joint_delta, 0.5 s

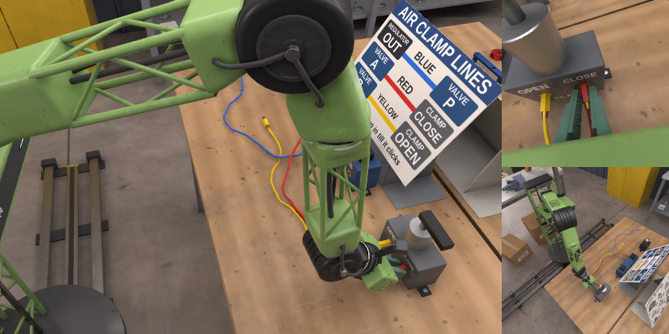R joints 15 65 108 -24 -44 4, 966 -171 40, 76 9 -64, 12 -99 0, 14. Torso joints 816. Base. Camera 566 -602 886, 10 68 -73, 99 -15 0

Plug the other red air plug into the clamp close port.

R501500502497492504512 B500500500
